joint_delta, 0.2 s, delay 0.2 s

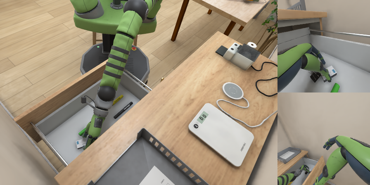R joints 2 -33 -7 142 -2 3 25, 453 -317 493, 57 47 -68, 77 -58 25, 118, tips 15 -28 141, 23 110 144, 6 110 144. L joints -26 84 -18 57 25 -6 12, 856 -131 39, 20 -44 -87, -98 -14 -16, 26, tips 16 -10 147, 15 -68 144, 6 -34 79. Torso joints 317. Camera 1145 8 845, -57 13 -81, 6 99 12

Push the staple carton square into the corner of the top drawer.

L506529488384358653356493t499496500i500503500m500501502
